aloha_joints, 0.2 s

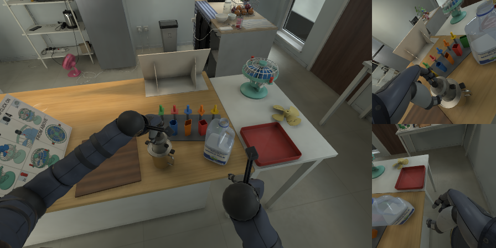R joints -1 7 -39 129 -31 -105 129, 418 -106 1068, 59 35 -73, 12 -93 -35, 18, tips 15 24 124, 15 70 126, 6 44 74, -10 40 66, -21 39 59. L joints 26 37 -36 112 21 -78 39, 539 202 1064, 4 3 -100, -100 5 -4, 36, tips 15 -23 125, 24 -75 125, 6 -73 125, -10 -41 64, -22 -39 57. Torso joints 912. Base. Head 10 48. Camera 127 13 1622, 66 12 -74, 17 -99 0
[0.445, 0.646, -0.623, 1.956, 0.360, -1.359, 0.679, 0.38, 0.015, -0.023, 0.125, 0.024, -0.075, 0.125, 0.006, -0.073, 0.125, -0.010, -0.041, 0.064, -0.022, -0.039, 0.057, -0.025, 0.122, -0.675, 2.253, -0.542, -1.831, 2.245, 0.18, 0.015, 0.024, 0.124, 0.015, 0.070, 0.126, 0.006, 0.044, 0.074, -0.010, 0.040, 0.066, -0.021, 0.039, 0.059, 0.912, 0.000, 0.000, 0.000, 0.173, 0.837]

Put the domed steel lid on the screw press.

[0.476, 0.645, -0.617, 1.976, 0.384, -1.414, 0.672, 0.37, 0.015, -0.023, 0.124, 0.024, -0.073, 0.126, 0.006, -0.072, 0.126, -0.010, -0.041, 0.065, -0.021, -0.039, 0.059, -0.025, 0.123, -0.675, 2.254, -0.542, -1.831, 2.245, 0.18, 0.015, 0.023, 0.124, 0.015, 0.069, 0.126, 0.006, 0.044, 0.074, -0.010, 0.040, 0.066, -0.022, 0.039, 0.059, 0.912, 0.000, 0.000, 0.000, 0.172, 0.838]
